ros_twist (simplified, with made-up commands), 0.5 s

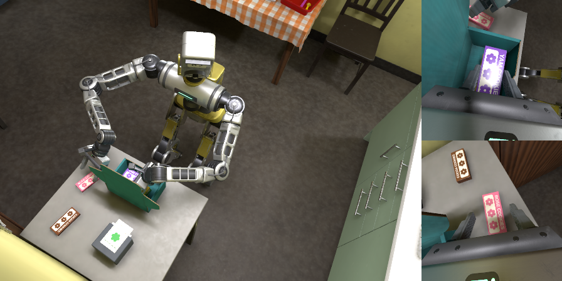R 584 -213 68, 60 -15 -79, -25 -97 0, 77. L 512 -8 114, 0 -57 -82, -100 0 0, 49. Base. Camera 926 419 1435, -49 -15 -86, -47 88 11

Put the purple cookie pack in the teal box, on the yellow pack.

right_twist: {linear: {x: 0.022, y: -0.007, z: -0.083}, angular: {x: 0.00, y: 0.00, z: 0.00}}
right_gripper: {position: 0.077}
left_twist: {linear: {x: 0.010, y: 0.001, z: -0.110}, angular: {x: 0.00, y: 0.00, z: 0.00}}
left_gripper: {position: 0.047}
cmd_vel: {linear: {x: 0.000, y: 0.000}, angular: {z: 0.000}}
